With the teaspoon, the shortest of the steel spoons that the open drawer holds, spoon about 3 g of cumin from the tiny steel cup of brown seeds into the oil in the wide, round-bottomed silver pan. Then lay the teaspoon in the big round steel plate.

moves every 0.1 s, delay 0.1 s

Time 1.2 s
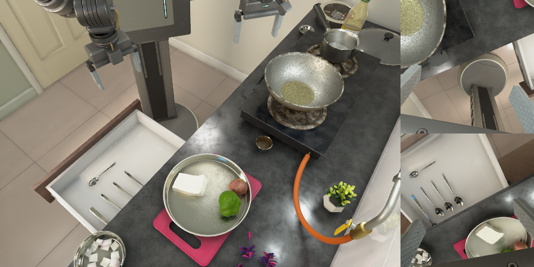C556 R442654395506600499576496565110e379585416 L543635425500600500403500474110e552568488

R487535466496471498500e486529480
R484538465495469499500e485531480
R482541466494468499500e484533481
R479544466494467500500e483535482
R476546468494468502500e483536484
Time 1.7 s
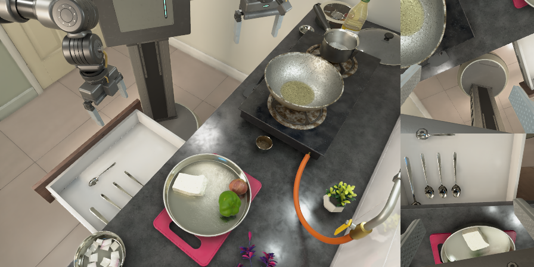C556 R434672378509599496535501594110e372600407 L543635424500600500403500474110e552568488

R472549469494467503500e483536486
R470549472494467504500e482535488
R467551475495467505500e481536490
R466550479495469506500e482535492
R464550481495470507500e481535494
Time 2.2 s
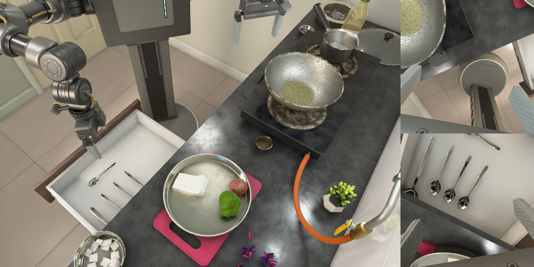C556 R420696365506599492482509598110e364617401 L543635424500600500403500474110e551568488

R464547484496471508500e484533495
R464545488497472508500e484530497
R465542491498474508500e484527499
R466538494498476508500e485525500
R469533496499479508500e489523500
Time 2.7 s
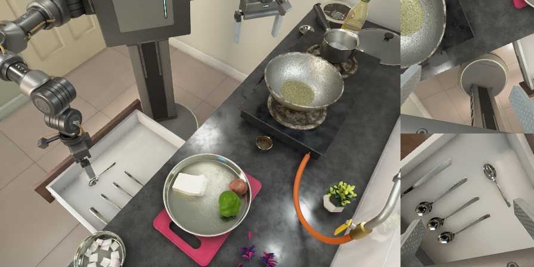C556 R403717360498599488440508579110e356632400 L543635424500600500403500474110e552568488

R472529498500482507500e489519501
R476525498500485506500e492515501
R480519499500487505500e491512502
R485515500500490504500e495510501
R490509501500494503500e496507501
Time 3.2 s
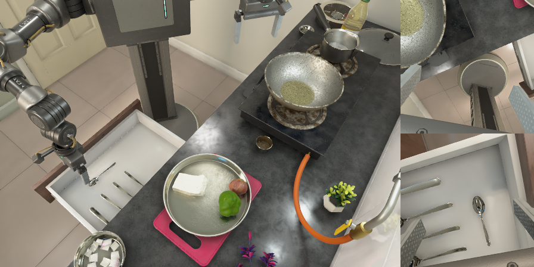C556 R392728359491599487421501562110e352639401 L543635424500600500403500474110e551568488

R495504500
R498502501500499501500
hold
hold
hold
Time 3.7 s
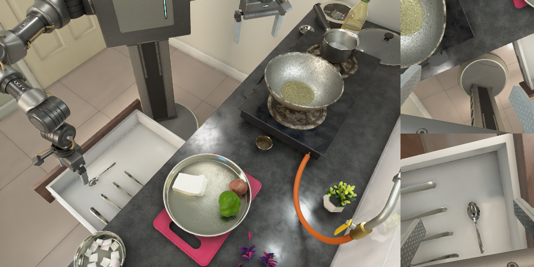C556 R390730359490599487420500560110e352640401 L543635424500600500403500474110e551568488

R501503501500500500460
R502508503500500500460e502502499
R504518506500500500460e502505499
R506526508500501500460
R506532509500501500462
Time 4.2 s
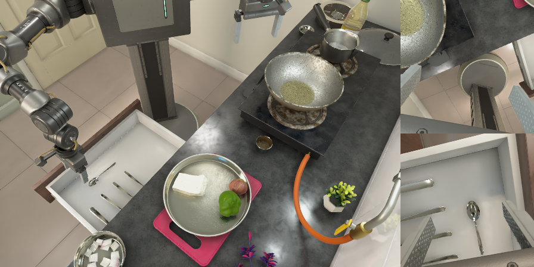C556 R392736361490599487420500560070e353642400 L543635425500600500403500474110e551568488

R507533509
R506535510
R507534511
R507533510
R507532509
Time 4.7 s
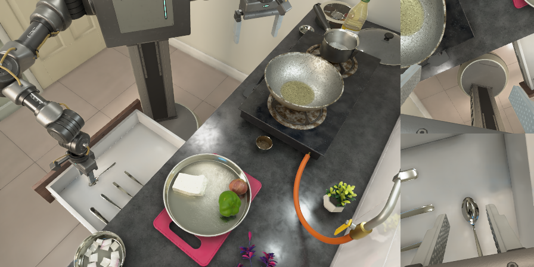C556 R395752366490599487421500561046e356652400 L543635424500600500403500474110e551568488

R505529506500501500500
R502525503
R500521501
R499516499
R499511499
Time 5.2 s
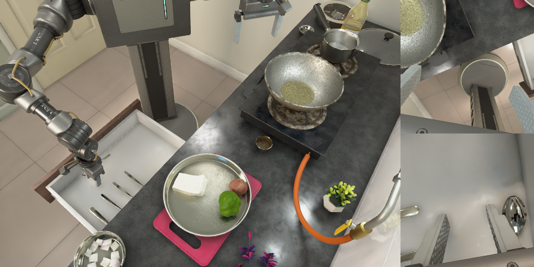C556 R396763367489599487421499561046e359660400 L543635424500600500403500474110e551568488

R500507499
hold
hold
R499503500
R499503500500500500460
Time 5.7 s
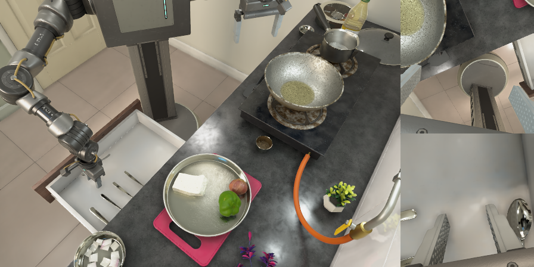C556 R396764367490599487421500561046e359661400 L543635425500600500403500474110e551568488

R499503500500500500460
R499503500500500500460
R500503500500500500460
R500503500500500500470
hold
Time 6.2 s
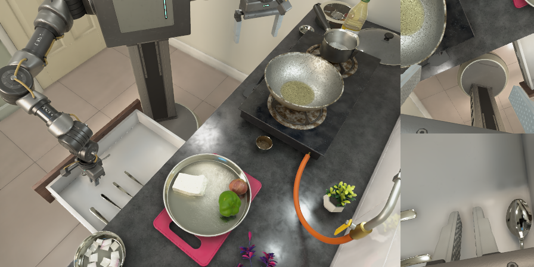C556 R396764367490599487421500561002e360661400 L543635425500600500403500474110e551568488

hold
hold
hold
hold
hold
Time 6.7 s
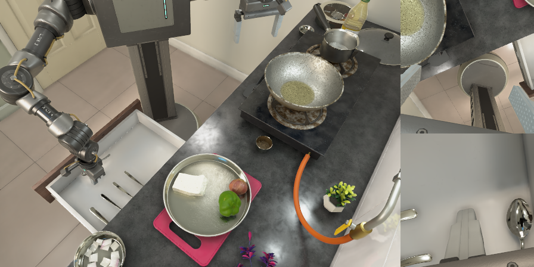C556 R396764367490599487421500561000e359661400 L543635425500600500403500474110e551568488

hold
R499499501502500501526
R499494501504501502500
R499486504507502504500
R500480509510503506500e520485494
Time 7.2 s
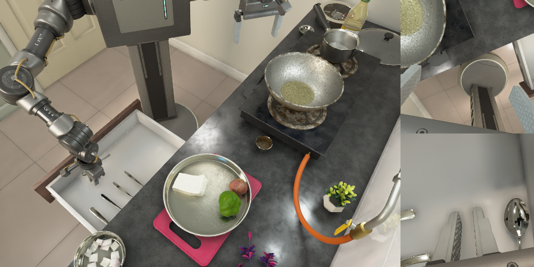C556 R396763367488599492422495562026e361660399 L543635424500600500403500474110e551568488

R501482520511503508500
R501489528511503508500
R499497534510503507500e514497497
R499500532510503506500e515496497
R497506525508502505500e514496498
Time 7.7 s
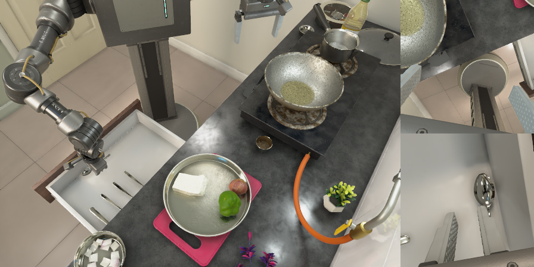C556 R396758380476597509427476563026e369656397 L543635424500600500403500474110e552568488

R497510518505502503500e512500498
R497513510502501502500e507503500
R497512505
R498510502
R498506500
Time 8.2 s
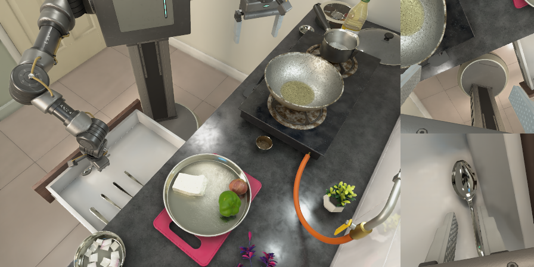C556 R394763385473595514428471563026e373658397 L543635424500600500403500474110e552568488

R499503500
R499503500500500500474
hold
hold
hold
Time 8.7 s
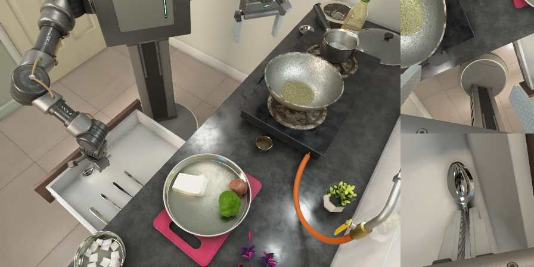C556 R394764385473595514428471563005e373658397 L543635424500600500403500474110e552568488

hold
hold
hold
hold
R501496499 L501496502499500502500
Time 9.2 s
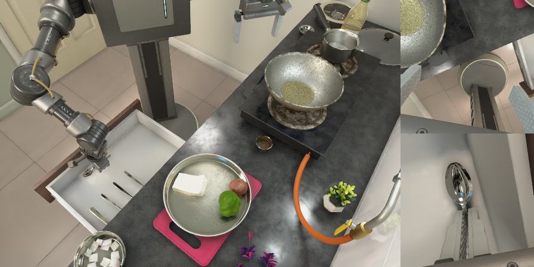C556 R394764385473595514428471563005e373658397 L543635424500600500403500474110e552568488

R502489498 L502491505497500504500
R506476495 L506483509493500507500
R512465492500498499500 L509477514490501509500
R520456487498493496500 L511471517488501512500
R526452482497488494500 L512470518488501513500
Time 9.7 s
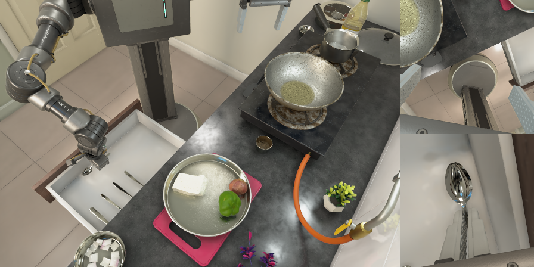C556 R398752382475596512426473561005e373650396 L545627429488599489404485476110e561569500

R529451478496484492500 L511470516488501513500
R530453477496482491500e503462501 L509472514489501512500
R530453476496482490500e501464502 L507478511492500509500e514508527
R530453477496482490500e501467503 L504485508495500506500
R530455479496481491500 L502491504
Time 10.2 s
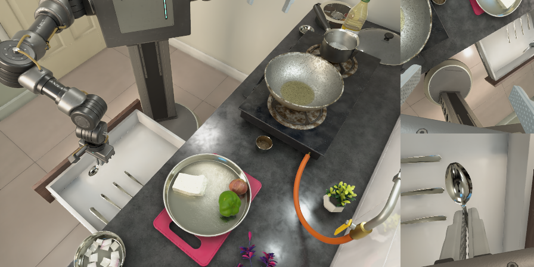C556 R413729371488599500409488539005e374633397 L550615435471592474408466480110e570573515

R530462483496480492500
R531470488497480494500
R531477494498479495500 L500501499500500500500
R530485500499479497500
R530489503499479498500
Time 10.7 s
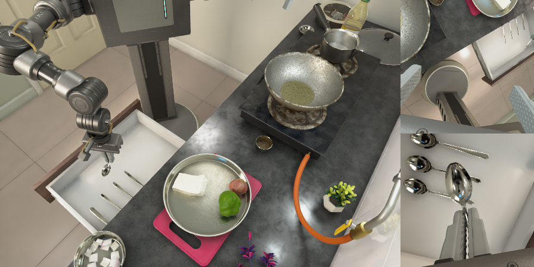C556 R427715366498600494400499506005e378625398 L550615435470592473408465481110e571573515

R529494506499479498500
R529497508500478499500
R528499509500478499500
R529499509500478500500
R529500510500478500500
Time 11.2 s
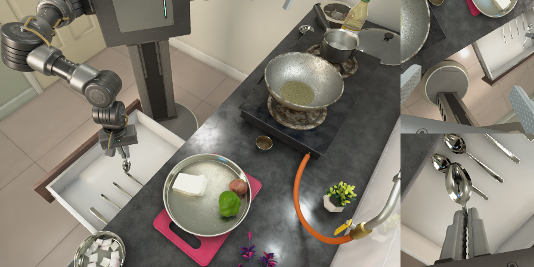C556 R441714369502600493404500471005e387623398 L550615435470592473408465481110e571573515

R529500510500478500500e523495503
R528501510499479499500e521496503
R528501509499479498500e520497503
R528502509499479498500
R529502509499478499500 L499499500
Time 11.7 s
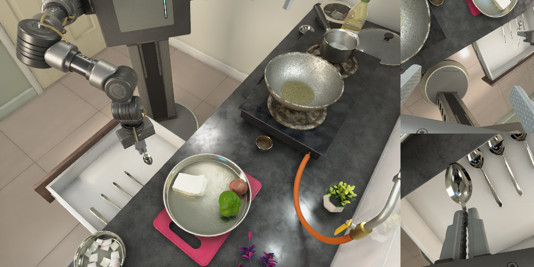C556 R454714373506600494421501439005e398621400 L550615435470592473408465481110e571573515

R529503509499478499500
R529503509499478499500
R529503509499479498500
R528503509499479498500
R529504509499479497500
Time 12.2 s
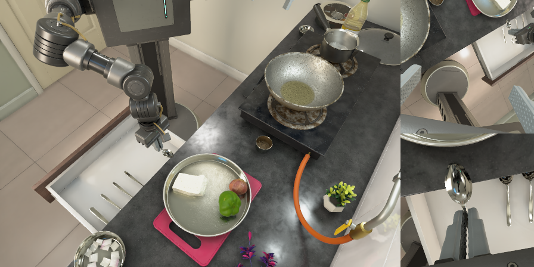C556 R468716378510599495447501415005e408622402 L550615435470592473408465481110e571573515

R529504508498478497500
R530506508498478497500
R529508508498479498500
R524517507499483499500
R518525505499487499500
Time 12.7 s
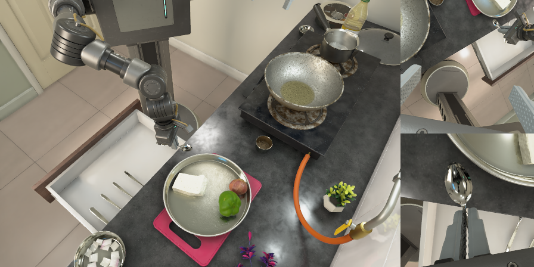C556 R482719381515599497479500402005e418625405 L550615435470592473408465481110e571573515

R509529503500492499500
R504525501
R500517500 L499500500
R500510500500500500513
hold
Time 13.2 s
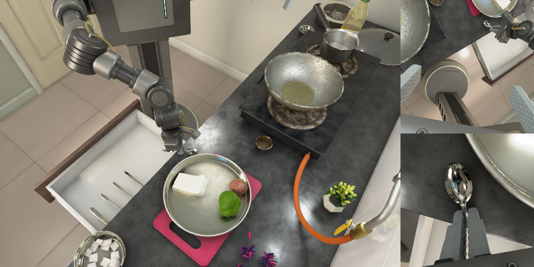C556 R484730382516599498486500401007e422632405 L550615435470592473408465481110e571573515

hold
hold
R499500500
hold
hold
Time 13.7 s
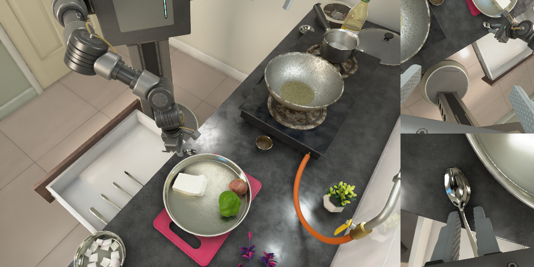C556 R484730382516599498486500401018e422633405 L550615435470592473408465481110e571573515

hold
R500495500
R500490500500501499500
R498484500503502497500
R495482500508504494508
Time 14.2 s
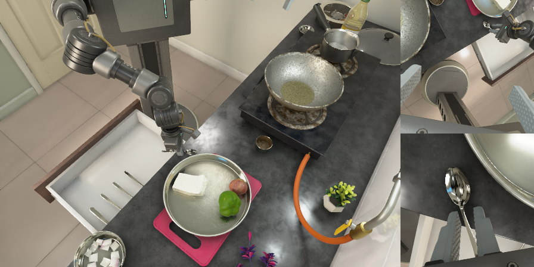C556 R484727382517599499485501401018e420631404 L550615435470592473408465481110e571573516

R492486500512506490500
R490492500514507488500
R490497500515508487500
R491498499515508487500
R491500500515508487500
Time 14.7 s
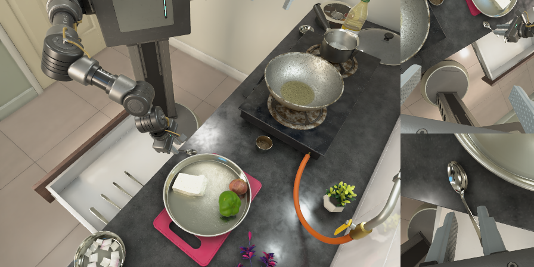C556 R480723382536592516476526406026e403635398 L550615435470592473408465481110e571573515

R491500501515508487500
R491500501515508487500
R491499500515508487500
R491499500515507487500
R490499500516508487500
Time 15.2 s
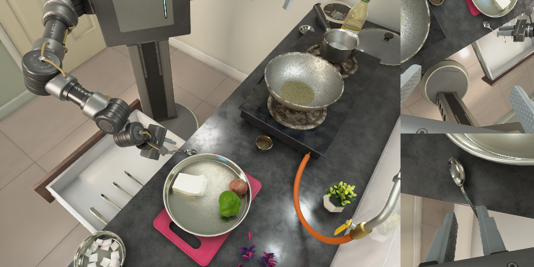C556 R476723382557576531473553419026e386646396 L550615435470592473408465481110e571573516

R491499500515508487500
R491499500515508487500
R491499500515508487500
R491500500515508487500
R492499500515508487500
